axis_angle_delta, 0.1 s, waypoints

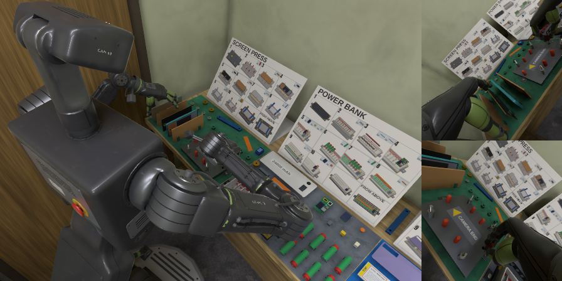R 418 -82 52, 1 0 -100, 100 9 1, 3, tips 16 36 124, 24 52 125, 6 55 125, -10 43 56, -22 41 51. L 446 242 120, 16 -4 -99, -81 56 -15, 96, tips 15 12 123, 23 -106 124, 6 -106 125, -10 -40 66, -21 -39 60. Base. Camera -160 -441 862, 56 41 -72, 60 -80 1

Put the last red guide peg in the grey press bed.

right position: 0.0 0.1 -0.5; rotation: 0.22 -0.97 0.00 3.1; gripper: 0.0; thumb: 0.0 0.6 -0.2; index: -0.2 -0.3 -0.1; middle: 0.0 -0.4 -0.2; ring: 0.0 -0.1 -0.1; little: 0.0 0.0 0.0
left position: 0.0 0.0 0.0; rotation: -0.52 -0.34 -0.78 0.7; thumb: 0.0 0.0 0.0; index: -0.1 0.0 0.0; middle: 0.0 0.0 0.0; ring: 0.0 0.0 0.0; little: 0.0 0.0 0.1
base: 0.1 0.0 0.0
